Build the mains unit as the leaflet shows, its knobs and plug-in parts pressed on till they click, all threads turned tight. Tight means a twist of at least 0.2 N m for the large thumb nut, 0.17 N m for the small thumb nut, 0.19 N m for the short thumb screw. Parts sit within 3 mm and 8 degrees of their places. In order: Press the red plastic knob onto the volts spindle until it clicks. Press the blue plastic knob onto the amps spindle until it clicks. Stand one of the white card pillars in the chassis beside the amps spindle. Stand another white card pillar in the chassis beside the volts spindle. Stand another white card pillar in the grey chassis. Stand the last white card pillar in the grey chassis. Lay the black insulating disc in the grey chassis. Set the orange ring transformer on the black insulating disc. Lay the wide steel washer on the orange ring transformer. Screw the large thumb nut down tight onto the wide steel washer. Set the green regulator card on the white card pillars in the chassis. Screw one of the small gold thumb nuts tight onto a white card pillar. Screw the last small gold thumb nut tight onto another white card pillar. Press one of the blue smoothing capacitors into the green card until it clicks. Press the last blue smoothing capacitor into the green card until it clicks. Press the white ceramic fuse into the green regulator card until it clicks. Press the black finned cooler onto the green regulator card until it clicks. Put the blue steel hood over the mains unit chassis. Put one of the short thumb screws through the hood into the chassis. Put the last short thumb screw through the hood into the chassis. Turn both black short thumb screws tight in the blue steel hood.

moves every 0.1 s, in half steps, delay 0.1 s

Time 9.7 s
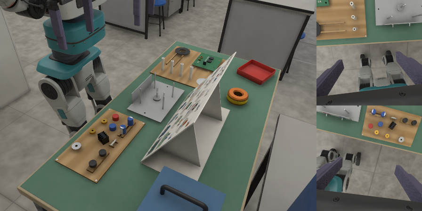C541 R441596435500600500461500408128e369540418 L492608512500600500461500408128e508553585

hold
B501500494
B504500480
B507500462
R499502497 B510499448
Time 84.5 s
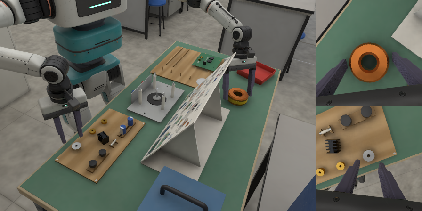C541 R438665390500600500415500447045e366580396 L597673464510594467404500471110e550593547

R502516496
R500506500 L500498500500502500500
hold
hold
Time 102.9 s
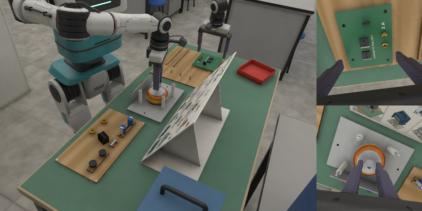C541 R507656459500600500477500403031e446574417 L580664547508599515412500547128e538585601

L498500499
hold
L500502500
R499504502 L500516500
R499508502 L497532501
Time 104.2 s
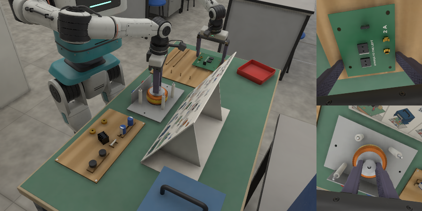C541 R507660459501600500477500403031e446577417 L580672547508599515412500547128e538586600

R499504502500500500510
R499504502500500500504
hold
R502504505
R502504510
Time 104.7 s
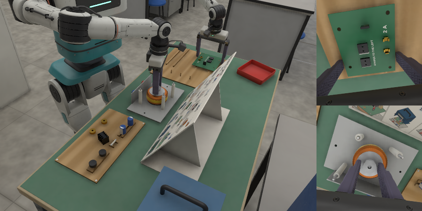C541 R507661459500600500477500403041e447577417 L580672547508599515412500547128e538586600

R486502514
R468502515
R471500503
R490500487
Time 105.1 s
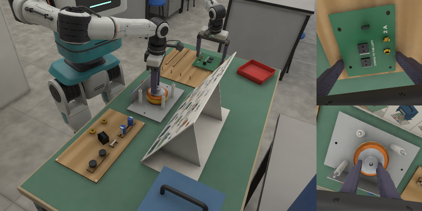C541 R504661460501600500477500403035e446577416 L580672547508599515412500547128e538586600

R534500475
R568500478
R558500491
R520500510
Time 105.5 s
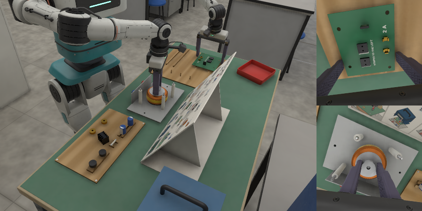C541 R510661458500600501477501403035e447578418 L580672547508599515412500547128e538586600

R466500525
R433498520
R442498509
R480498492
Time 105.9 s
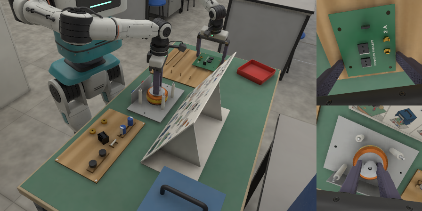C541 R504662460501600500477500403035e445577415 L580672547508599515412500547128e538586600

R533500477
R568500478
R558500491
R520500510
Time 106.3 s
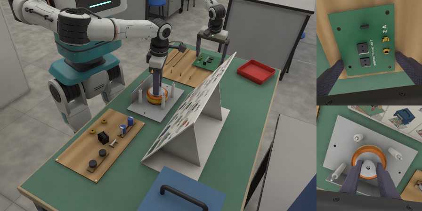C541 R510661458500600501477501403035e447578418 L580672547508599515412500547128e538586600

R467500523e492488492
R433500520e471480471
R442500510
R480498492
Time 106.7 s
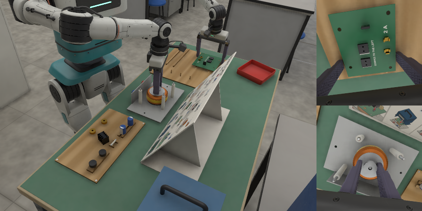C541 R506662460501600499477500403035e446577417 L580672547508599515412500547128e538586600

R533500477
R567502480
R556502491
R520500510
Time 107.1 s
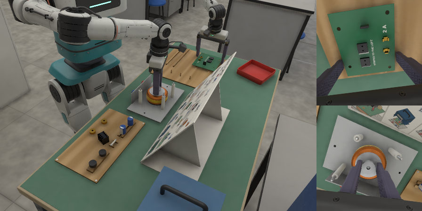C541 R510661458500600501477501403035e447578418 L580672547508599515412500547128e538586600

R468498526
R433498520
R442500509
R480498492
